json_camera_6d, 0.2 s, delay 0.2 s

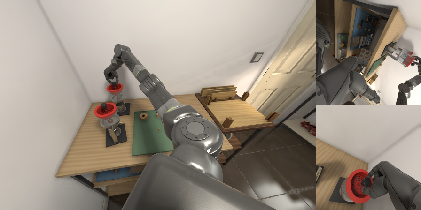R -306 -155 727, 0 75 66, -100 -5 7, 14, tips 15 25 125, 15 66 126, 7 44 74, -10 40 66, -22 39 60. L -259 407 341, 45 -83 33, 8 -33 -94, 96, tips 15 12 123, 21 -106 124, 4 -106 125, -13 -107 122, -28 -104 102. Base. Head -63 41. Camera 1481, 0 -76 -65
{"right": {"position": [-0.306, -0.155, 0.727], "rotation": [-0.085, 0.657, -0.749, -0.996, -0.052, 0.067], "gripper": 0.014, "thumb": [0.015, 0.025, 0.125], "index": [0.015, 0.066, 0.126], "middle": [0.007, 0.044, 0.074], "ring": [-0.010, 0.040, 0.066], "little": [-0.022, 0.039, 0.060]}, "left": {"position": [-0.259, 0.407, 0.341], "rotation": [-0.887, -0.454, 0.082, 0.082, -0.329, -0.941], "gripper": 0.096, "thumb": [0.015, 0.012, 0.123], "index": [0.021, -0.106, 0.124], "middle": [0.004, -0.106, 0.125], "ring": [-0.013, -0.107, 0.122], "little": [-0.028, -0.104, 0.102]}, "base": [0.000, 0.000, 0.000], "head": [-1.097, 0.707]}

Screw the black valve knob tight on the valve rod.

{"right": {"position": [-0.305, -0.147, 0.733], "rotation": [-0.388, 0.611, -0.690, -0.922, -0.252, 0.295], "gripper": 0.000, "thumb": [0.018, 0.055, 0.114], "index": [0.020, 0.037, 0.114], "middle": [0.007, 0.044, 0.069], "ring": [-0.010, 0.040, 0.061], "little": [-0.020, 0.039, 0.056]}, "left": {"position": [-0.259, 0.407, 0.341], "rotation": [-0.887, -0.455, 0.081, 0.083, -0.328, -0.941], "gripper": 0.096, "thumb": [0.015, 0.012, 0.123], "index": [0.021, -0.106, 0.124], "middle": [0.004, -0.106, 0.125], "ring": [-0.013, -0.107, 0.122], "little": [-0.028, -0.104, 0.102]}, "base": [0.000, 0.000, 0.000], "head": [-1.097, 0.707]}
